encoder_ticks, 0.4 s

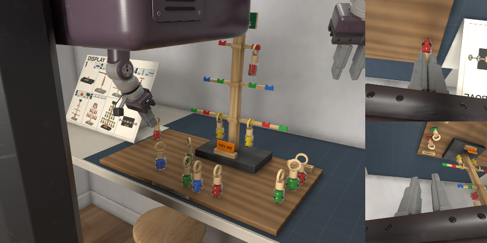R joints 38 21 38 119 -74 -29 8, 357 -283 327, 43 26 -86, -49 87 2, 21. L joints 25 69 44 72 -27 -34 -4, 437 308 82, 50 -5 -87, 9 100 0, 6. Torso joints 981. Base. Camera -295 -415 432, 74 59 -32, 62 -78 -1
2478,2283,2476,3403,1211,1713,2135,21,2335,2833,2543,2865,1740,1667,2000,6,981,0,0,2048

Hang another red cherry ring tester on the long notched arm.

2478,2284,2476,3403,1211,1713,2135,21,2334,2814,2548,2879,1742,1666,2000,0,981,0,0,2048
